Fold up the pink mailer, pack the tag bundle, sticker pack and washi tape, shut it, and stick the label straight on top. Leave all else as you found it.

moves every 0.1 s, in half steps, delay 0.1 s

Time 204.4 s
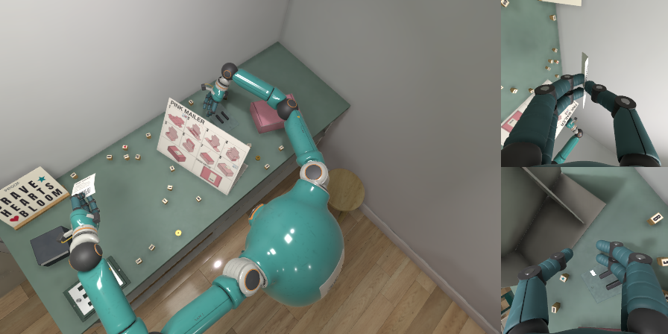C565 R485796457461588471482523596034t500474646i512525646m488525647e573756438 L400729324463548580462414533000t500508645i512494647m488494646e465725220

L507496507500500498500
L500500500
hold
B500500499
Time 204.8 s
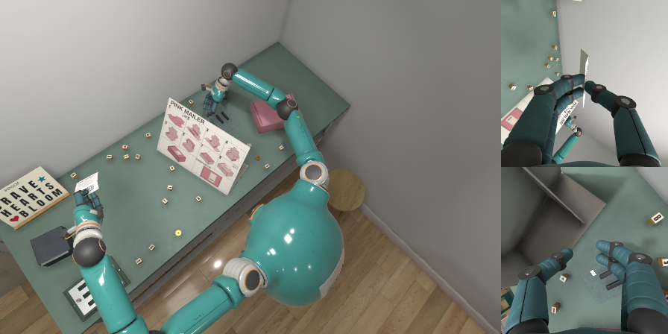C565 R485796457461588471482523596034t500474646i512525646m488525647e573756438 L402728326463548579461414534000t500507645i512494646m488493647e464724221

B500498493
B501495483
B502491470
B503488458
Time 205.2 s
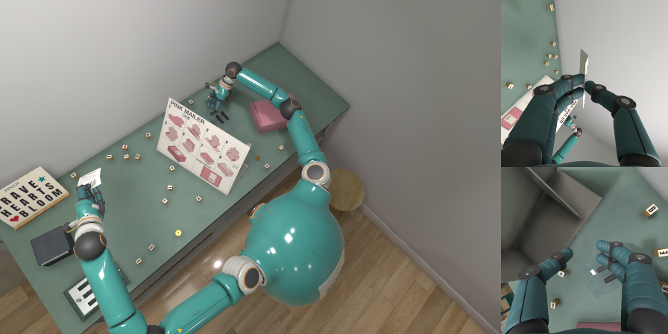C565 R491796461460588473485523596034t500474646i512525646m488525647e577756439 L403728333466548581462414535000t500507645i512494646m488493647e463724225

B503484448
B503482439
B503481433
B503479428
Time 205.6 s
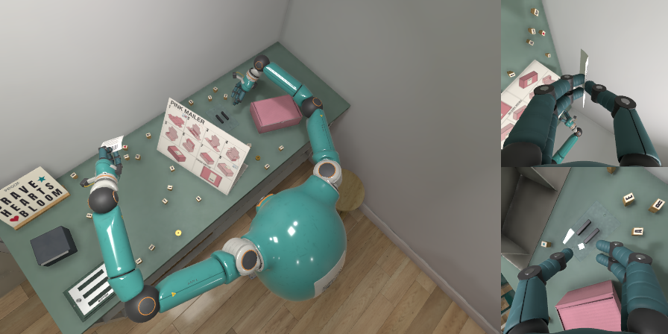C565 R523796480456588480502523597034t500474646i512525646m488525647e601756443 L414728368480548585469414541000t500507645i512494646m488493647e455724249

B504478426
B504478425
B503479427
B503480432
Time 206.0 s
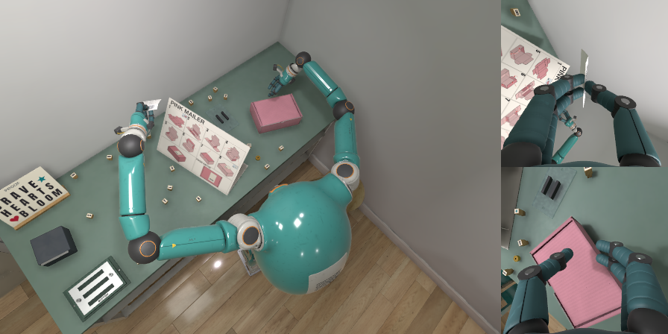C565 R570797495453588490524523594034t500474646i512525646m488525647e637756442 L439728412500548588479414547000t500507645i512494646m488493647e451724286

Li500504499m500504499 B503482438
B503484446
B502487456
B502491466
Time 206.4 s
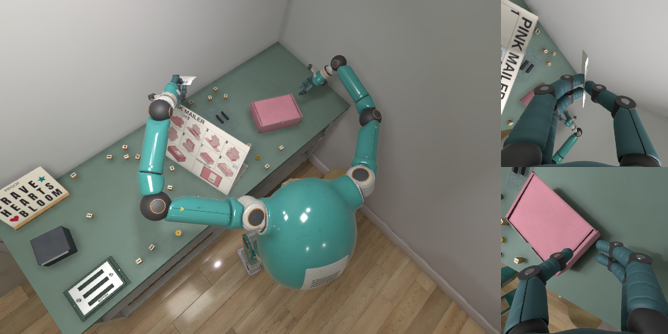C565 R609796500452588499541523588034t500474646i512525646m488525647e667756434 L465728441516548586488414550000t500507645i512494647m488493647e455724317

B501494479
B501497491
hold
hold
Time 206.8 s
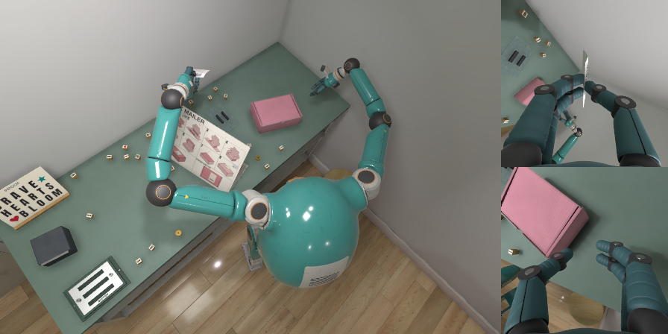C565 R621796499452588502546523586034t500474646i512525646m488525647e678756430 L474728449521548585490414551000t500507645i512494647m488493647e457724328

hold
hold
hold
hold
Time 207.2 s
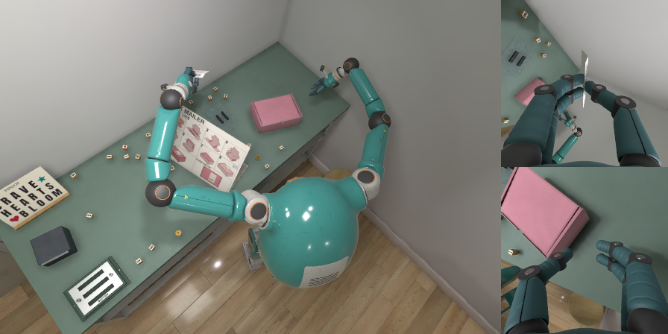C565 R621796499452588502545523586034t500474646i512525646m488525647e678756430 L473728449521548585490414551000t500507645i512494647m488493647e457724328

hold
L523506505500498502500
L548512512500494502500
L573522518501490504500
L588530522503488506500
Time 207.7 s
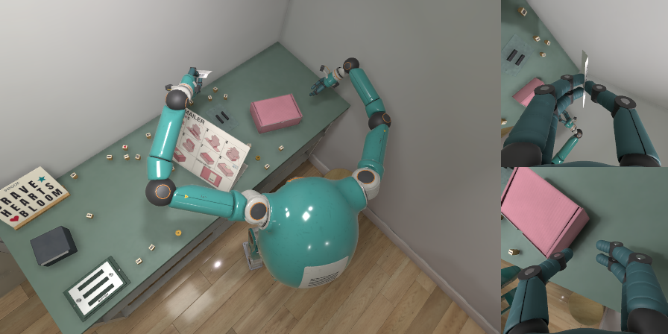C565 R621796499452588502545523586034t500474646i512525646m488525647e678756430 L478729450518548586490414550000t500507645i512494647m488493647e458723329

L596536523503488506500
L596540521501488504500
L594542519501488504500e522468556
L592544520501490504500e529466563
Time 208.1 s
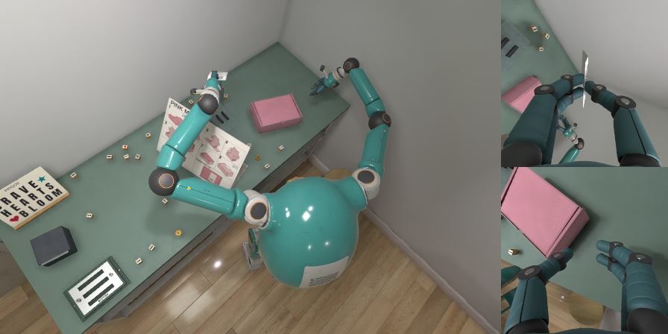C565 R621796499452588502545523586034t500474646i512525646m488525647e678756430 L498737455508548587489413549000t500507645i512494647m488493647e460719337

L590548520503490504500e534472572
L590554520502490502500e540478581
L590552520500490502500
L585552518501490504500
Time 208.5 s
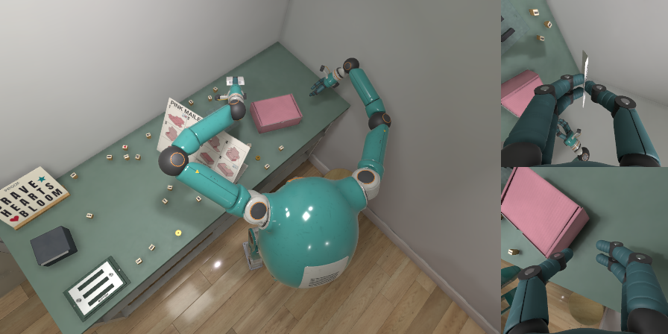C565 R621796499452588502545523586034t500474646i512525646m488525647e678756430 L518748459500547588488412547000t500507645i512494647m488493647e467713353

L585558516501490504500
L585558516503490504500e571498593
L583558519503490504500m500505498e581502590
L583560519501490504500e589512589
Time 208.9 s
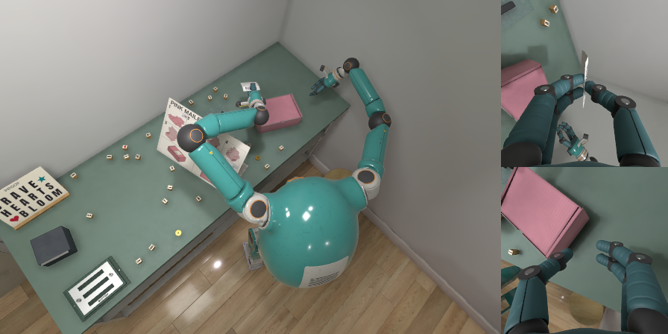C565 R621796499452588502545523586034t500474646i512525646m488525647e678756430 L537760463492546588487412545000t500507645i512494647m488493647e481712374

L583562517501490504500e592524584
R498498500 L581560519503490504500e595530576
R484500498501506496500 L579566519501490504500e598536567
R465494499503512492500 L578564522501490504500e603542558
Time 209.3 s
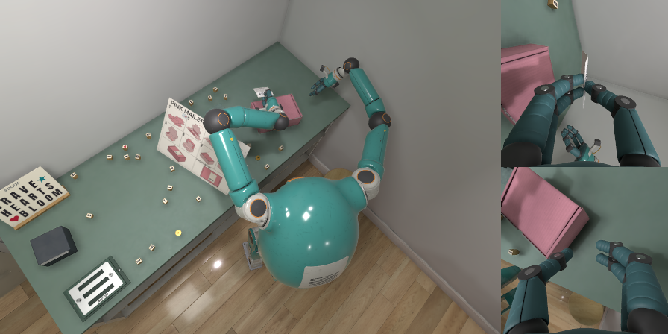C565 R621796499452588502545523586034t500474646i512525646m488525647e678757430 L556774467484545588487411543000t500507645i512494647m488494647e501716392

R443490498502518488500 L576566524501488506500
R423488499504524483500 L570564527501488506500
R413490498503526481500 L556554527501490504500
R411488498503528481500 L536536523503492504500
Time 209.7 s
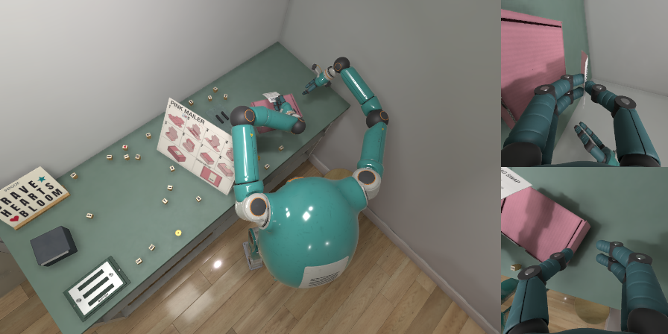C565 R609795499461592510559516579034t500474646i512525646m488525647e673754432 L572788473474543586486410541000t500507645i512494647m488494647e524728404

R409488499505530481500 L516518512
R411490498505530481500 L505506503500498500500
R411492498505528481500
R417494499505526481500
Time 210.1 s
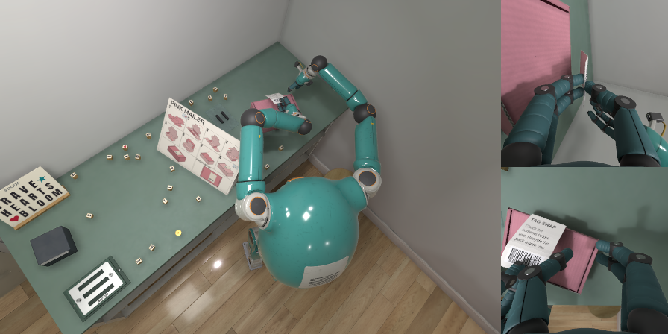C565 R590792499478596520576504565034t500474646i512525646m488525647e655750435 L577793476469542585486409540000t500507645i512494647m488494647e532733406

R435496499504520485500e407476497
R456496500503514490500
R480498501501508496500
hold
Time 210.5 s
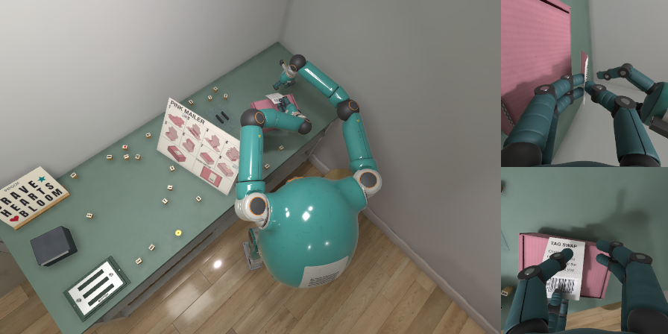C565 R575791499493597525585493552034t500474646i512525646m488525647e635745435 L577793476469542585486409540000t500507645i512494647m488494647e532733406

R500500500500500500500
hold
hold
hold
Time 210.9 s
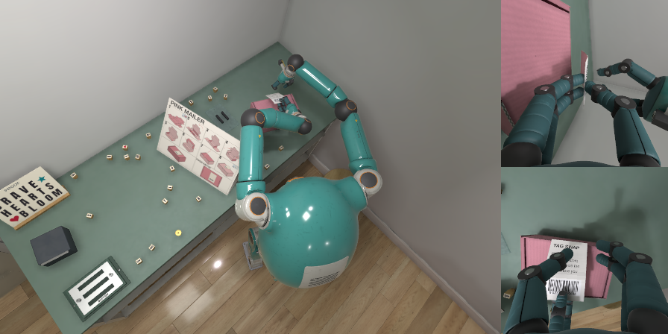C565 R575791499494597525586493551034t500474646i512525646m488525647e634745434 L577793476470542585486409540000t500507645i512494647m488494647e532733406

hold
R497512492 L501504494502502498500
R494522483 L502510486501502496500
R493528477 L503514481501502494500
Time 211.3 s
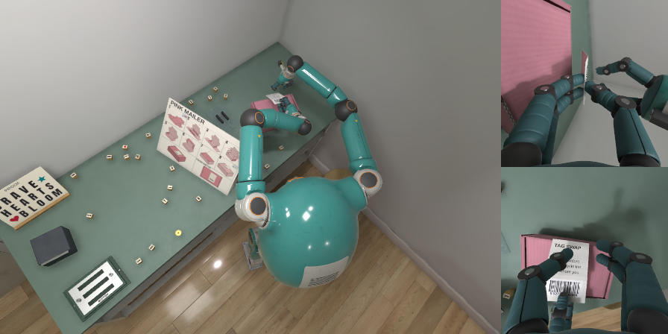C565 R574793498493597525586493551034t500474646i512525646m488525647e634745435 L577794475471542586485409539000t500507645i512494647m488494647e531733406

R493530477 L505514481503502494500e498502500
R491530477 L506516483
R491530477 L506518487
R493530479 L504522487
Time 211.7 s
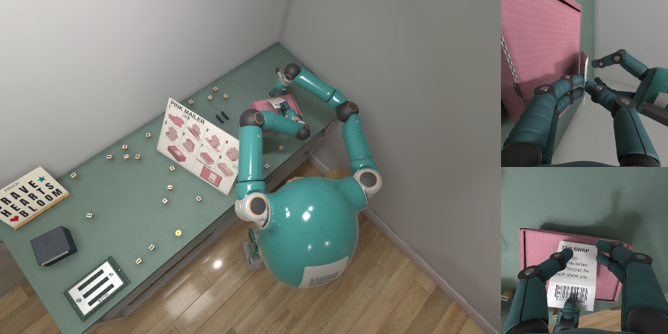C565 R572799492493597525586493551034t500474646i512525646m488525647e637749435 L578797471473542587483409538000t500507645i512494647m488494647e531734406

R494528485 L505522489
R497524490 L505520489
R499520494 L503518492
R500518498 L501512496
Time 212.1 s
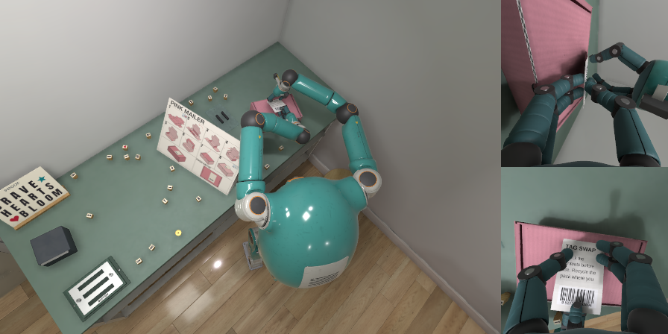C565 R571805489493597525586493551034t500474646i512525646m488525647e639752435 L579802469473542587483409538000t500507645i512494647m488494647e532737407

R500520500
R500520500 L500500500500500498500
R500520500
hold
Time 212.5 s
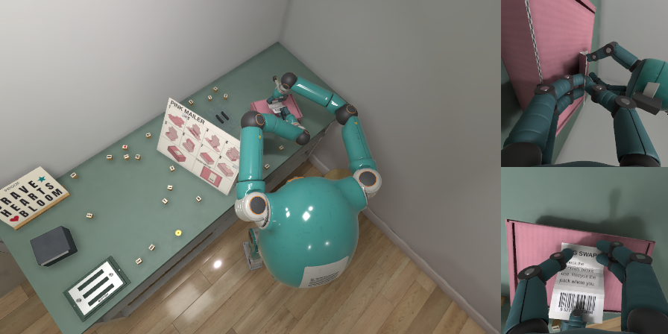C565 R571809489493597525586493551033t500475645i512525646m488525647e639755436 L579803468473542587482409538000t500507645i512494647m488494647e532738407

R500510500
Rt500498500
hold
Rm500499500 Lt500496498i500503499m500504498
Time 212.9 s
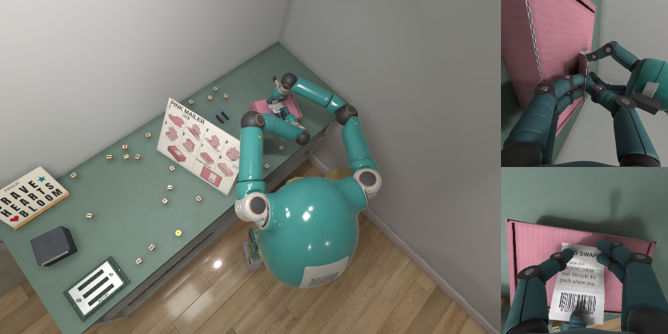C565 R571809489493597525586493551033t500475645i512525646m488526647e639755435 L580803468473542587482409538000t500507645i512494647m488494647e532739407

Lt500499500i500501500m500501500
R500510500t500498501 L500500498t500501500i500499500m500499500
L503500490t500502500i500498500m500498500
L507498481t500503500i500497500m500496500
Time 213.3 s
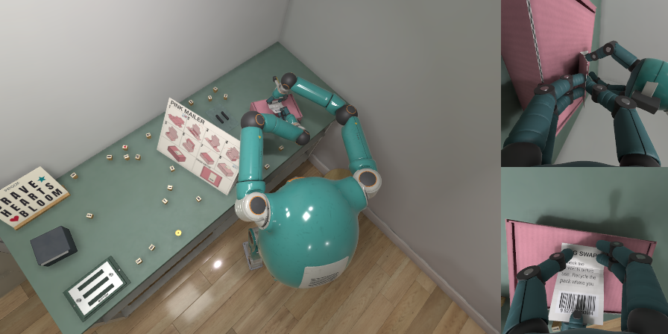C565 R571809489493597525586493551034t500474645i512525646m488525646e639755435 L580803468473542587482409538000t500509646i512492647m488492648e532739407

Rt500497501 L510498472t500505500i500496499m500497499
L514498470t500506500i500494499m500494498e512492498
L512498472i500494499m500495498
R502512502t500496502 L511498474
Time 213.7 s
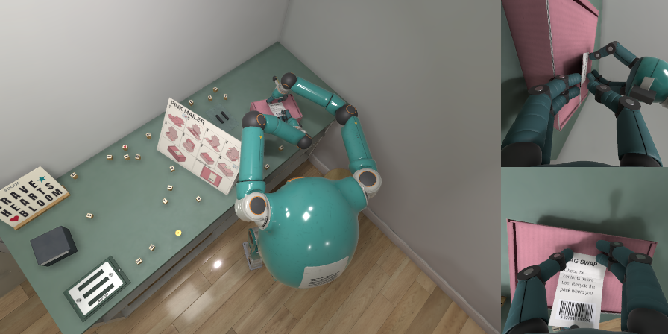C565 R571809489493597525586493551033t500474645i512525646m488525647e639755435 L581803463473542587482409538011t500514646i512486647m488485647e534738407

L506500483i500499500m500499499
L501500496t500501500i500501500m500501500
hold
hold
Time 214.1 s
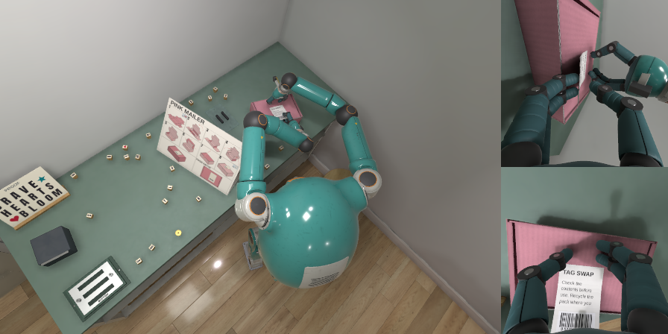C565 R571809489492597525586493551034t500474645i512525646m488525647e639755435 L583802459473542587482409538015t500516646i512484647m488484646e535738407

hold
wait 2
L499502504
hold
hold
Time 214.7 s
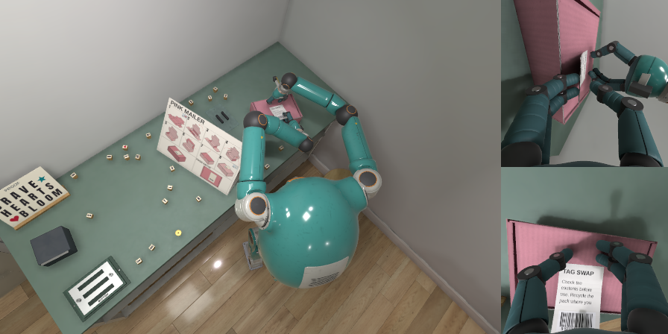C565 R571809489492597525586494551034t500474646i512525646m488525647e639755435 L583803460473542587482409538014t500516646i512485646m488485646e535738407

hold
R500500500 Lt500494500i500505500m500504500
R500486502
R497470508495500497500 Lt500494500i500505500m500504500
R496458513489500495500t500501499 Lt500494500i500505500m500504500
R493462511489498495500t500502499 Lt500494500i500505500m500504500
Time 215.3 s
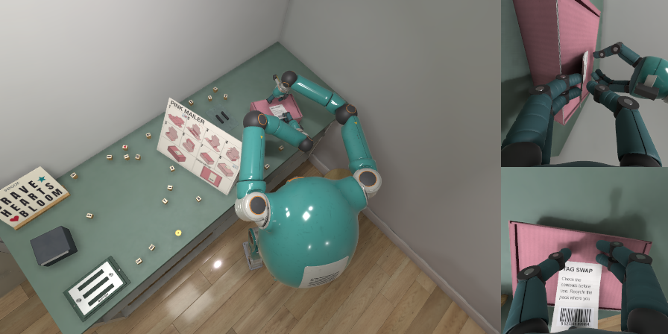C565 R571806490494597523586493551036t500471647i512525646m488525647e638753435 L582803460473542587482409538005t500511646i512489647m488488646e535738407

R495470509492498497500t500502499 Li500505500m500505500
R497478508494500497500 Lt500499500i500504500m500505500
R499484504 Li500500499m500505500
R498494502498500498500 Lt500494497i500503498m500502498
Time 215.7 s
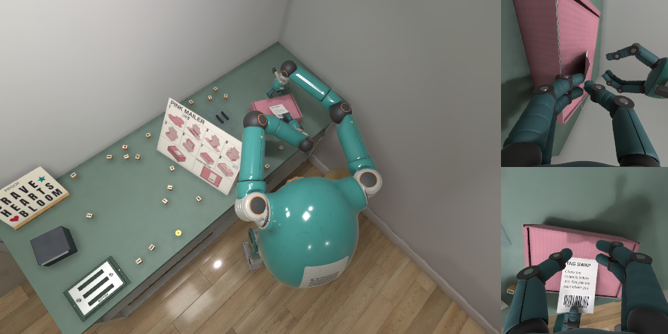C565 R570799492496599516585495552035t500473646i512525646m488525647e629749434 L582803460473542587482409538000t500507646i512493647m488492647e535738407

R500498502 Lt500491496i500505498m500502498
L500500500
Lt500493497i500506498
Lm500504499
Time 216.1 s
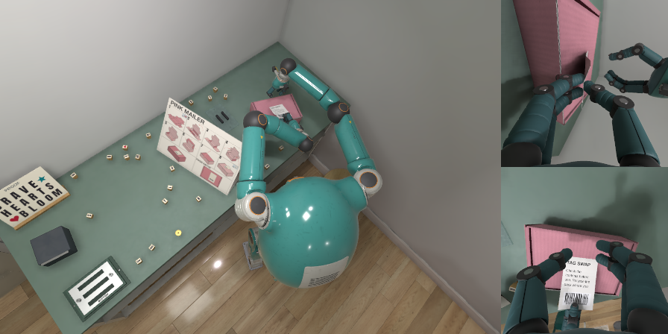C565 R570798492497599515585495552035t500473646i512525646m488525647e627748433 L582803460473542587482409538000t500506646i512493647m488492647e535738407

Lm500504498
hold
hold
L500500498
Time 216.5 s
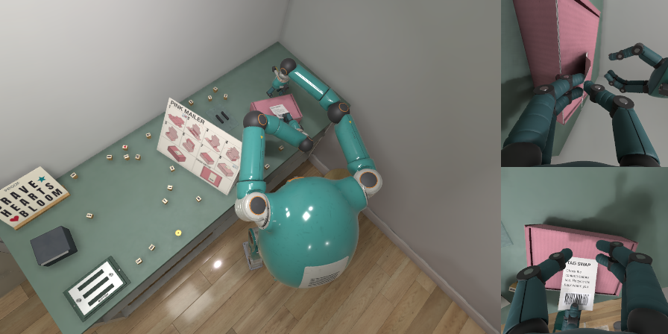C565 R570798492497599515585495552035t500473646i512525646m488525647e627748433 L582803460473542587482409538000t500506646i512493647m488492646e535738407

hold
hold
hold
L499486506
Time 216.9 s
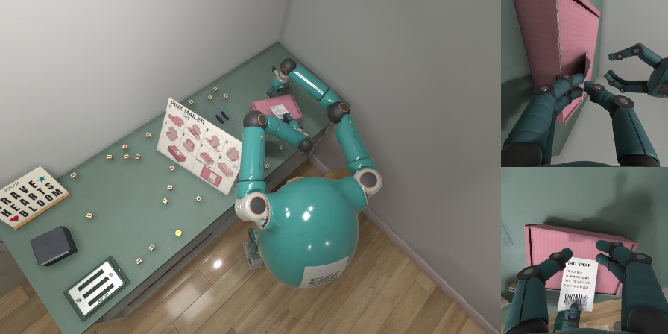C565 R570798492497599515585495552035t500473646i512525646m488525647e627748433 L582803460473542587482409538000t500506646i512493647m488492646e535738407

L496474513
L489476524500498498500
R500502498 L484484530
R503512492 L483494535502498498500
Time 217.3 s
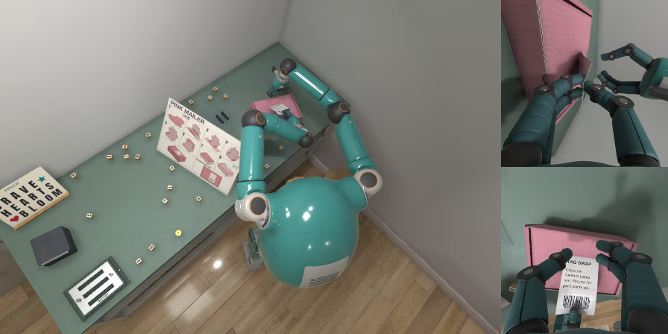C565 R570798492497599515585495552035t500473646i512525646m488525647e627748433 L581798463473542586481410538000t500506646i512493647m488492646e533735406

R506520485 L485502534
R509526481 L491512521e496502501
R507528481e531510506 L497518505
R504526487 L503522494
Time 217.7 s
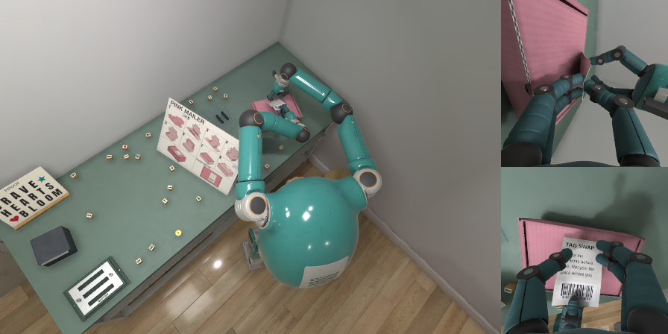C565 R571803489497599515585494552035t500473646i512525646m488525647e632751434 L578799469473542587480410538000t500506646i512493647m488492646e531736406

R501518494 L503520492
R502520498 L501512494500500498500
R502520500
R500520500 L500502500
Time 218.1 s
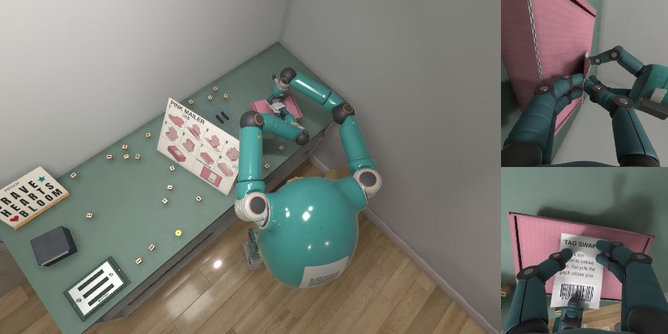C565 R572807488497599515585495552035t500473646i512525646m488525647e635753435 L578802468473542587479410537000t500506646i512493647m488492646e531738407

R498518500
hold
hold
Lt500496498i500505498m500503499
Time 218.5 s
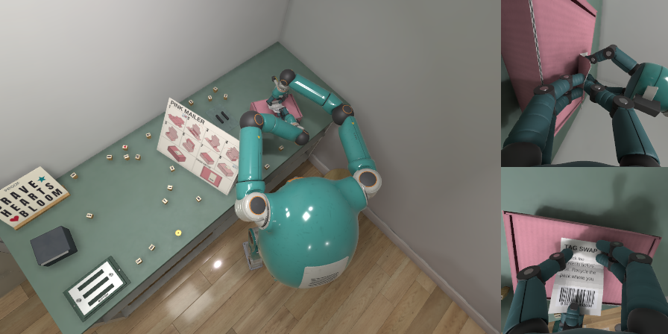C565 R572809487497599515585495553034t500474645i512525646m488525647e635754435 L578803468473542587479410537000t500506646i512493647m488491646e531738407

Lt500499500i500502500m500501500
Rm500501500 Lt500501500i500499500m500499500
Lt500502500i500498500m500498500
Lt500503500i500496500m500496500
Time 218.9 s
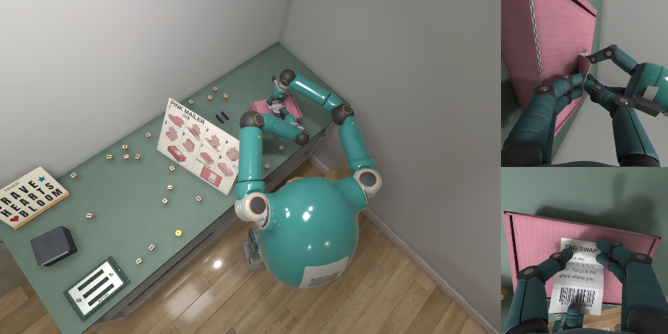C565 R572809487497599515585495553034t500474645i512525646m488525646e635754435 L578803468473542587479410537000t500507646i512492647m488491646e531738407

Rt500499501 Lt500504500i500496500m500495500
R502508502 Lt500508499i500493499m500491500
Li500495499m500491500
Lt500505500m500491501
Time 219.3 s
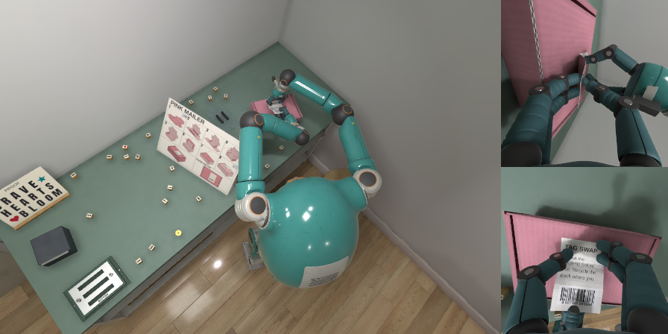C565 R571809487496599515585495553034t500474645i512525646m488525646e635754435 L578803468473542587479410537010t500513645i512486647m488485646e531738407

Lm500494501
Rt500498501 Li500501500m500495501
Li500502500m500501500
Lm500506500
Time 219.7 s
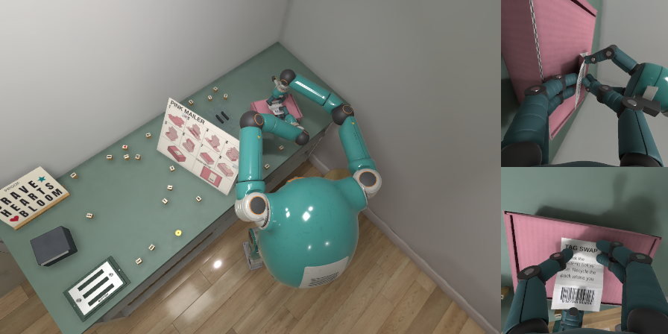C565 R571809487496599515585495553034t500474645i512525646m488525646e635754435 L578803468473542587479410537018t500516646i512484647m488478647e531738407

Lm500507500
Rt500498501
L500500500
L502500498
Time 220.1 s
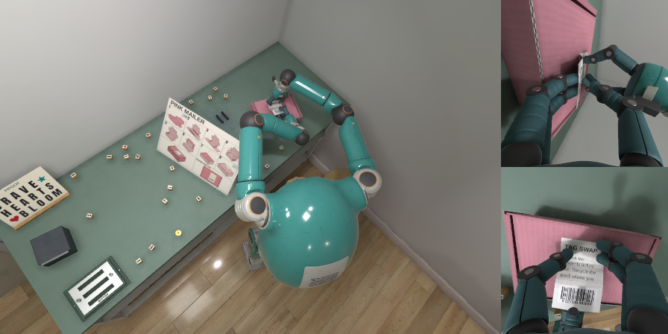C565 R572809487496599515585495553034t500474645i512525646m488525646e635754435 L578803468473542587479410537015t500516646i512485647m488484647e531738407

L501502494
L503502492
Rt500497501 L503502492
L505502491
